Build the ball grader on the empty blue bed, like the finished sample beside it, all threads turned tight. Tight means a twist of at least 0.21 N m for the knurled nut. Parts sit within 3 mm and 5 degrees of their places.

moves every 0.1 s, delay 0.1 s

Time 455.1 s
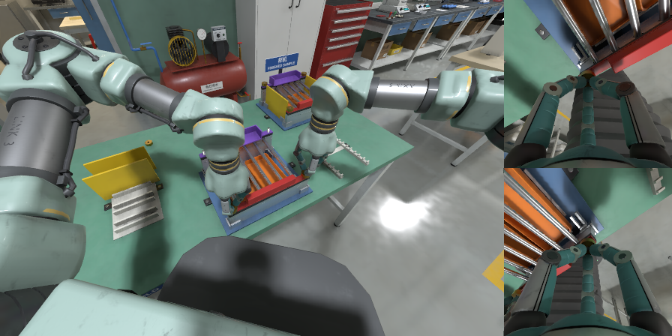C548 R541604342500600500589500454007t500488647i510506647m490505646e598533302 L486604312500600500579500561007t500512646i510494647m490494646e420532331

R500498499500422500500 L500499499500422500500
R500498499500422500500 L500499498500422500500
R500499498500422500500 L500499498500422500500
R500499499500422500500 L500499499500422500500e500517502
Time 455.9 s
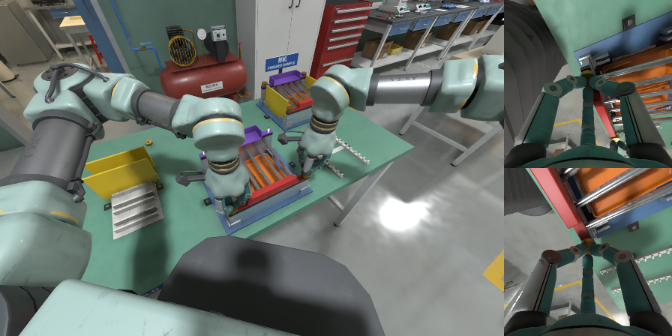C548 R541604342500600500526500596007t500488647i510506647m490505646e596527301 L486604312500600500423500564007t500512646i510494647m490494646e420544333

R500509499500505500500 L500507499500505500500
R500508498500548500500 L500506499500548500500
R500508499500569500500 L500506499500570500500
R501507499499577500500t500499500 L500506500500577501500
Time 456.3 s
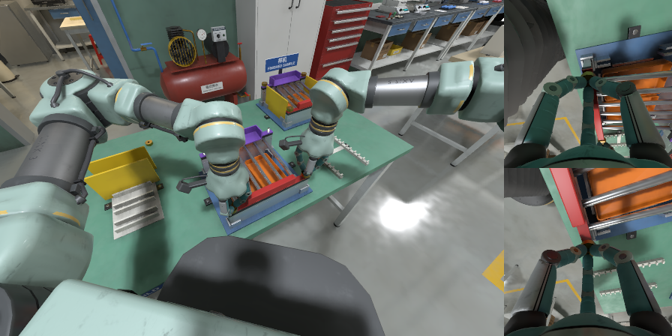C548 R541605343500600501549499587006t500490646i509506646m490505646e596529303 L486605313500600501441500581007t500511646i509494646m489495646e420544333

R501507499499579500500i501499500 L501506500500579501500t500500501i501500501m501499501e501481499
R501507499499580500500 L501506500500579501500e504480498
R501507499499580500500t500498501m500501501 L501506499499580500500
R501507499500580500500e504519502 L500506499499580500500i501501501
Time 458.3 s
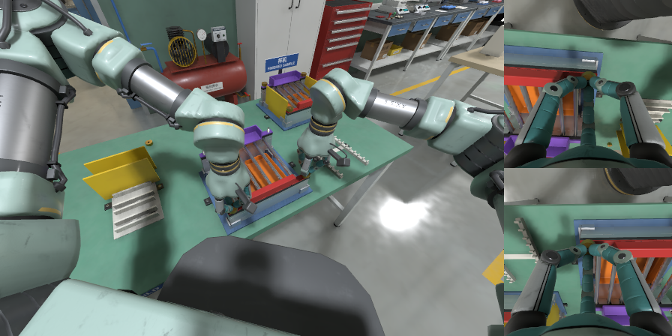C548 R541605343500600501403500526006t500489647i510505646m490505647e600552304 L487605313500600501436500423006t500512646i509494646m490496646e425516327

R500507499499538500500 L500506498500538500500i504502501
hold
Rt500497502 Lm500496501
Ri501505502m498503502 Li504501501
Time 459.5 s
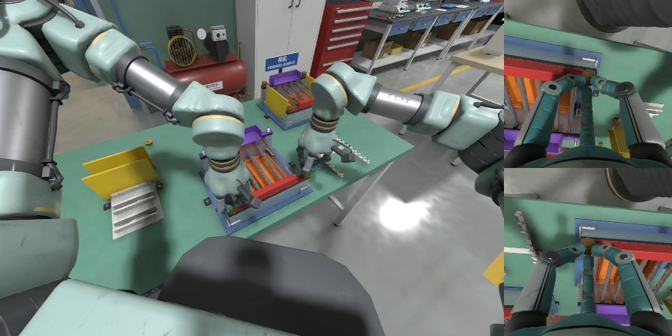C548 R541603342500600500401500483011t500487648i510508647m489507648e600548303 L486603312500600500474500403009t500513648i512495647m490493647e424515326

R500500499500426500500t500501499m501499499 L500501499501426500500
R501499499500427500500t500501500 L500500499500426500500
R500499499500426500500 L500499499501426500500
R500499499500426500500 L500499499500426500500
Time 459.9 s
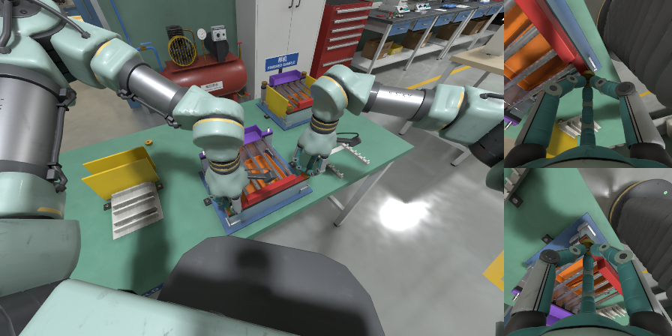C548 R541604342500600500456500410008t500488646i510506647m490506647e599541302 L486604312500600500563500423008t500512647i510494647m490494647e423520328

R500502499500426500500 L500502499500426500500e497513504
R500505499500440500500 L500505499500440500500
R500511499500482500500 L500510499500482500500
R500513499500527500500 L500511499501526500500
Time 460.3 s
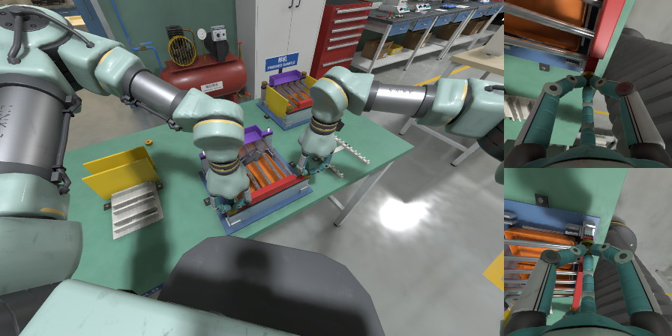C548 R541605342500600500522500402007t500489646i510506647m490506647e599538302 L486605312500600500598500479007t500512647i510494647m490493647e422524329

R500512499500558500500 L500511499500557500500m500501500
R500512499500571500500i499499500 L500511499500571500500m500501500
R501512499499574501500 L500511500499575501500
R501512499499575501500m499499501e502527502 L499510500499576501500i500501500e508492499
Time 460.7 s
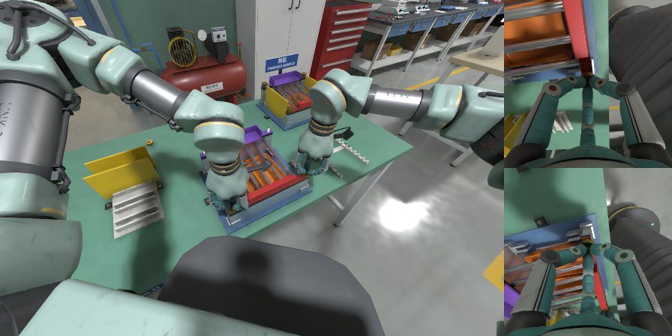C548 R541606343500600501454501411007t500489646i511506646m491506646e599543304 L487605314501600501562500421007t500511646i510493646m490494646e424521330

R501512499499576501500i499500501e501528501 L499510500499575501500e508491499
R501511499499576500500t500502499i497499499m502497499e500528502 L499510499500575501500i501502500e508492499
R502511499499576500500t500505498i493498497m506494497e500526501 L498510499500575501500e508493499
R502511499499576500500 L498510499500576501500e508493499
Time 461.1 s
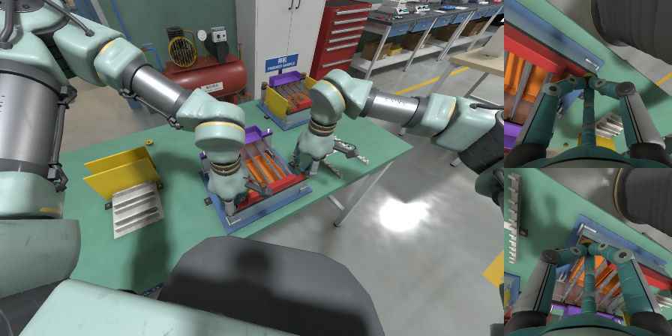C548 R541606343500600501406500465004t500490645i510503645m493508645e600548304 L487606314500600501493501400005t500510646i508494646m489496646e425517329

R502511499499576500500i493500497m504493497 L498510500499576501500i502502501e507495500
R501506500499569501500i494501499 L498506499499569501500t500504502i503502502m502496502e506493499
R501495499499548501500t500501500i495501499m501496499 L498496499499548500500m502496502
R500487499499521500500t500500501i496501499m500497499 L498488499500519500500t500512502i511500502m495491502
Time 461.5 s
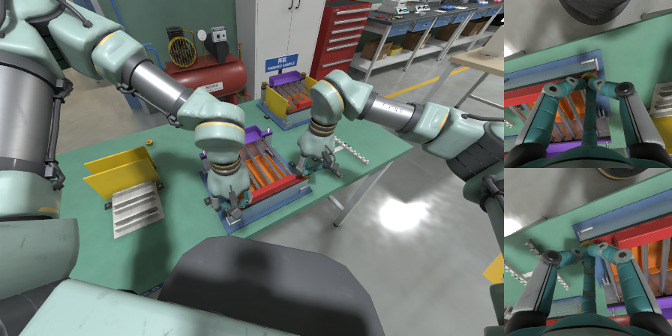C548 R541606343500600500413500549000t500493644i509502644m496505644e599554304 L487606313500600500419500441004t500510646i507492646m490498646e426513326

R499488498500490500500t500494501i501504500m495500500 L498491498500483500500t500521501i521496501m485485501
R499493498500467500500t500487502i509508502m487505502 L499495497500454500500t500515500i515493500m487490500
R500499496500453500500t500484501i513509502m484508502 L499500497500437500500t500506500i507494500m492495500
R501500498500448500500t500487501i512507502m487507502 L500501498500430500500t500499500i500497500e498509504
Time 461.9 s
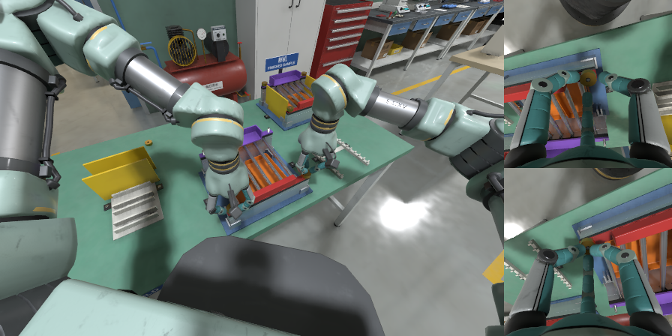C548 R541604342500600500406500533014t500484646i513507645m488507645e600552303 L486604312500600500437500423037t500528647i524489647m479486647e426512325

R500500499500447500500 L500500500500428500500m500501500
R500499500500447500500 L500499500500427500500
R500499499500447500500 L500499499500427500500
R500499499500446500500 L500499499500427500500
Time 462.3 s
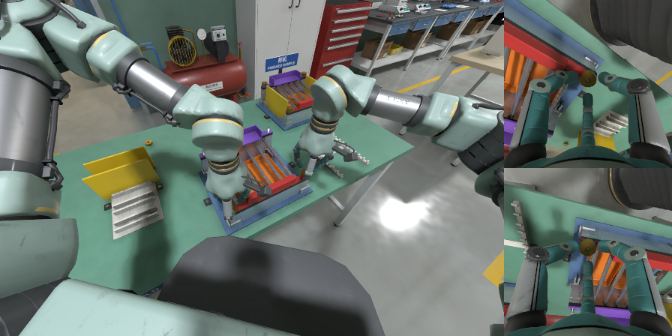C548 R541604342500600500406500466035t500474646i522513647m478513647e600547303 L486604312500600500524500403036t500526647i523487647m478487647e424516326

R500499499500446500500 L500499498500427500500e498510503
R500499499500451500500 L500499499500427500500
R500500499500467500500 L500501499500427500500
R500502499501483500500 L500503499500434500500
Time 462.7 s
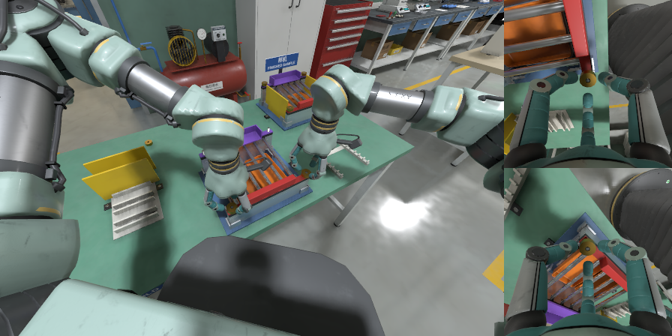C548 R541604342500600500435500424035t500474646i522513647m478513647e600544303 L486604312500600500583500444036t500526647i523487647m478487647e423518327

R500507499 L500508499500455500500
R500511499 L500511498
R500511498500500500500 L500511499
R500509498 L500508498
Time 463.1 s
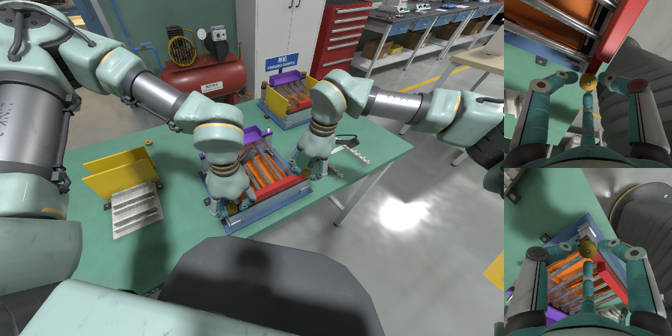C548 R541607342500600500442500419035t500474646i522513647m478513647e600544303 L486607312500600500599500489036t500526647i523487647m478487647e423522329

L500504499
hold
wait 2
Rt500506500i495497500m505497500 Lt500494500i495503500m505503500
R500499500t500510500m509495500 L501499499
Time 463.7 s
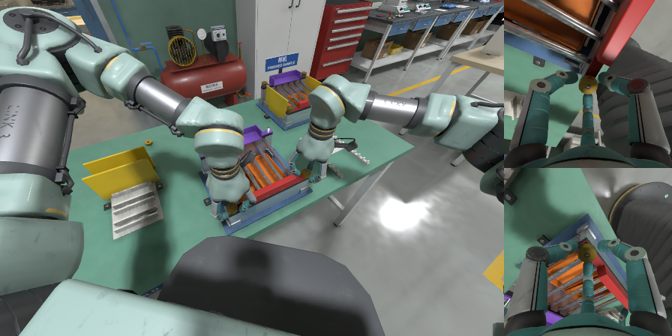C548 R541609342500600500442500419035t500474646i522513647m478513647e600546303 L486609312500600500599500490036t500526647i523487647m478487647e423524329

Rt500505500m504497500 Lt500494500i495503500m505503500
Rt500499500i495497500m500500499 Lt500494500i494503500m505503500
Rt500504499i497498499m504497498 Lt500494497i492504496m508505496
Rt500514495i486492493m516490493 Lt500486493i481511489m518511489
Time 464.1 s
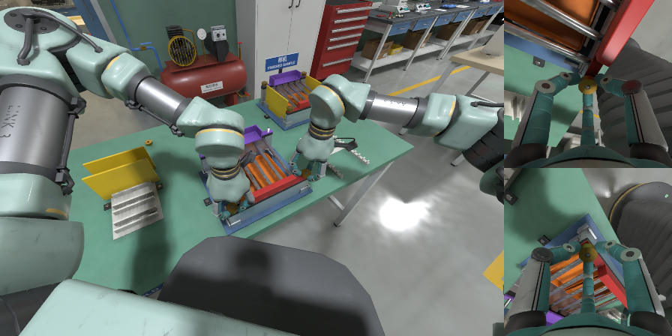C548 R541609342500600500442500419026t500478647i518510647m482511647e600546303 L486608312500600500599500490025t500520648i518490648m482489648e423524329

Rt500520491i479488487m523486487 Lt500479488i473515482m526516482
hold
Lt500478488i472515481m528516481
Rt500519491i479488487m523486486 Lm528517480
R499498499500503500500t500521489i476487484m526484483 L500498499500503500500
R499498499500513500500t500523488i474485482m528483481 L500498499500513500500i472514481
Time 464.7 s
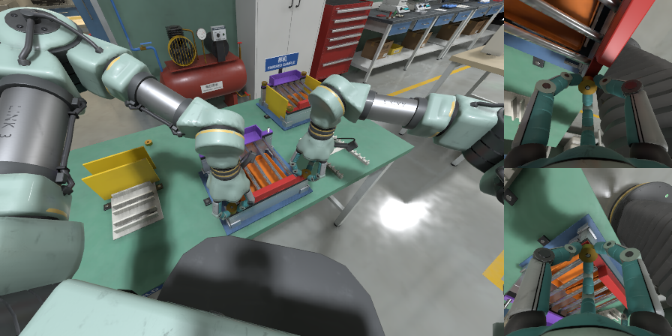C548 R541609342500600500441500419022t500481647i516509646m483510647e600546303 L486609312500600500599500490022t500518646i517491646m483490646e424524329

R499498499500524500500t500523487 L500498499501523500500
R499498499500531500500i473486482m528482480 L500498498501531500500e504491498
R500498498500534500500t500519490i476490486m522483485 L500498498500534500500
R500498498500534500500t500517491i475493487m519482487 L499498498500535500500i476517482m531513480
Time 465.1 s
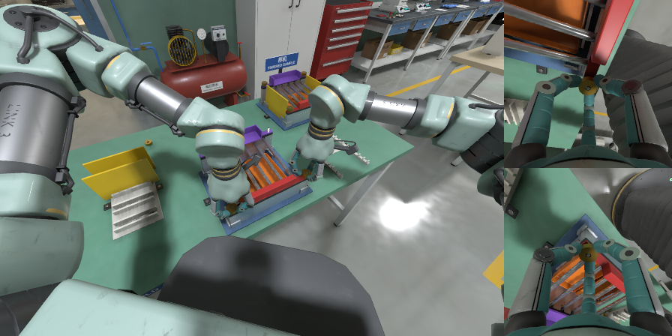C548 R541609342500600500423500437021t500482646i519505646m487513646e600548303 L487609312500600500594500465022t500518646i514488646m480493646e424522329

R500498498500535500500t500520490i471494484m520479484 L499498497500535500500i478519483m532511480
R500498499500535500500t500522488i468493481m522476481 L499498497500535500500
R500498499500533500500i467494481m522475481 L499498497500533500500i480520484m534509480
R499498499500526500500m522474481 L498498498500527500500
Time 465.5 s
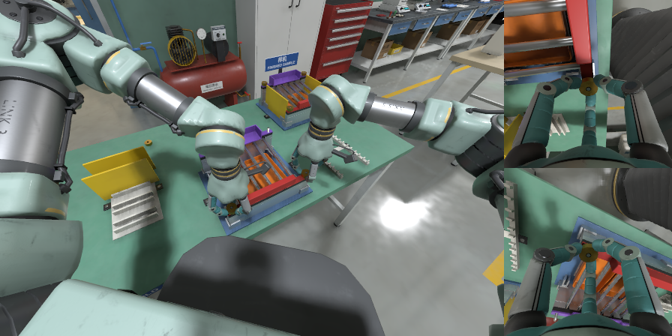C548 R541609342500600500404500471021t500482646i519504646m487514646e600550303 L487609312500600500573500432022t500518646i512487645m479494646e425520328

R499498499500520500500i467495481m521473481 L499498499501520500500i480523483m535508479
R499498499500515500500i466497481 L500498499501515500500t499479488i479525481m533505480
R499498499500513500500 L500498499500513500500t499479488i480526481m534503481
R500499499500499500500i466499481m520471480 L500499499500499500500t499479488i481528481
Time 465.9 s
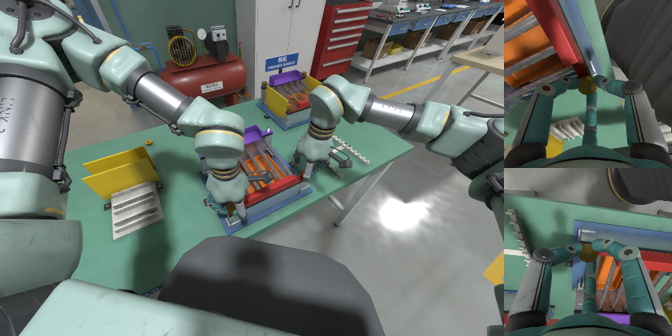C548 R541609342500600500400500492021t500482646i519504646m487514646e600551303 L486609312500600500557500418021t500517646i512485646m481497645e425519328

Lt499480489i482529481m535501481
Rt501522488i466500481m519470480 Lt499480489i482530481m535500481
hold
Rt501522488i466501482m520470480 Lt499480488i481531480m535499480
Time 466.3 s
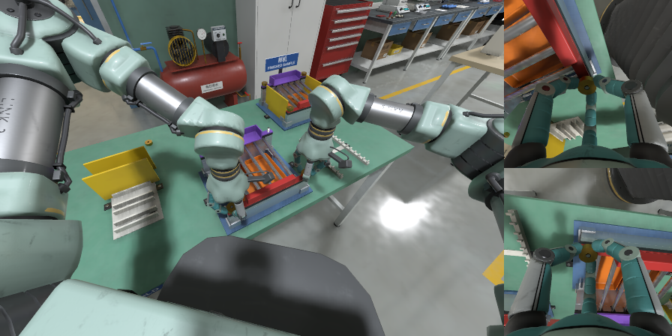C548 R541609342500600500400500490021t500482646i518505646m486513646e600551303 L486609312500600500558500419021t500517646i514485646m482496645e425519328

Lt499483492i483526485m530500485
Rt501522488i465501481m520469479 Lt500494497i493511496m512500496
Lt500501500i500499500m499500500
Rt501522488i465502481m520468479 Lt500502500i502499500m499499500
Lt500503500i503499500m498498500
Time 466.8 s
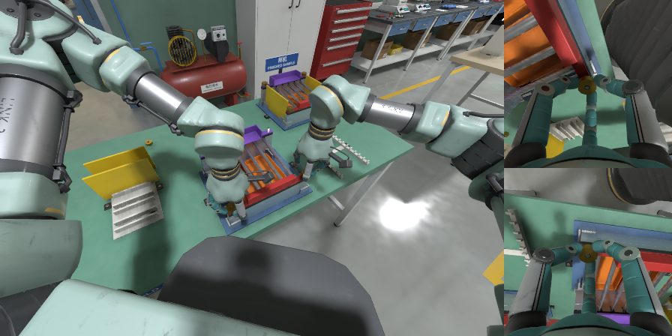C548 R541609342500600500401500490021t500482646i518505646m485513646e600551303 L486609312500600500558500419024t500519646i514484646m480496646e425519328

Rt501522487i465502481m520467478 Lt500504500i504499500m498497500
Rt501522488i465502481 Lt500505500i505501500m497494500
Li505502500m498492500
Li504503500m499494500
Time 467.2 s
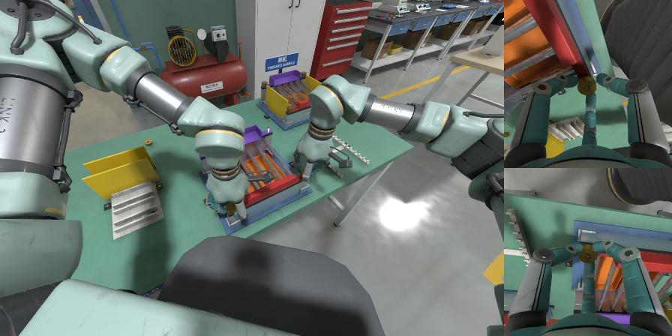C548 R541609342500600500401500489021t500482646i517507646m484512647e600551303 L486609312500600500558500419032t500524646i519484646m477492646e425519328

Lt500502500m500497500
L500499499500498500500
L500499499500485500500i501501500
L500499499500470500500
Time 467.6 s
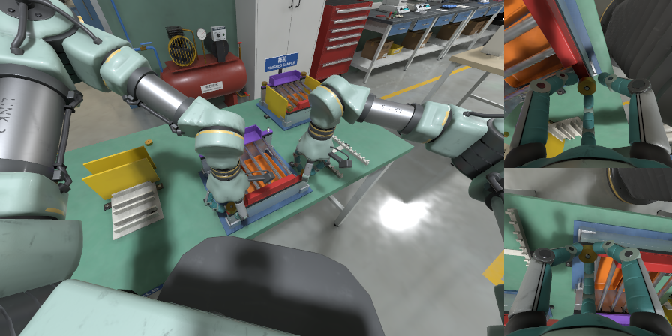C548 R541609342500600500401500489021t500482646i516507646m483512647e600551303 L486609312500600500561500421036t500526646i522486646m477488646e425520329

L500498500500458500500m501499500
L500498500500453500500
Rt501522488i467502482m522468478 L500498500500451500500
L500499499500453500500e498508502
